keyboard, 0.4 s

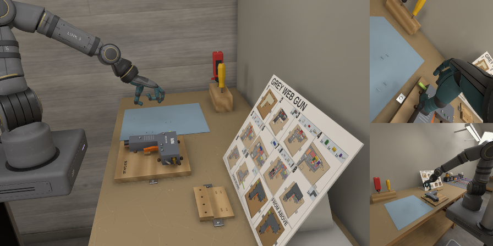R -141 398 1025, 3 100 0, 99 -3 13, 33, tips 13 8 92, 13 71 93, 5 37 62. Base. Camera 535, -2 42 91, 100 6 0

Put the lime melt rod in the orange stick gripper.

esc
